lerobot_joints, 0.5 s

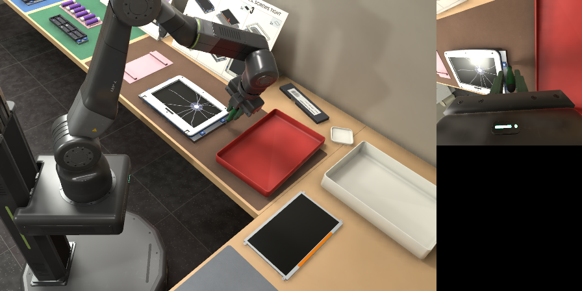R joints -18 33 80 21 76 -30, 499 160 81, -23 30 -93, 61 -70 -38, 23. Torso joints 348. Base. Camera 370 -765 900, 7 69 -72, 100 -4 5
{"j1.pos": -17.8, "j2.pos": 33.0, "j3.pos": 79.9, "j4.pos": 21.4, "j5.pos": 76.0, "j6.pos": -30.1, "grip.pos": 21, "t1.pos": 348.3, "forward.pos": 0.0, "left.pos": 0.0, "turn_left.pos": 0.0}

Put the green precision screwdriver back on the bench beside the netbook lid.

{"j1.pos": -17.3, "j2.pos": 32.5, "j3.pos": 78.6, "j4.pos": 21.2, "j5.pos": 78.1, "j6.pos": -29.8, "grip.pos": 18, "t1.pos": 348.3, "forward.pos": 0.0, "left.pos": 0.0, "turn_left.pos": 0.0}
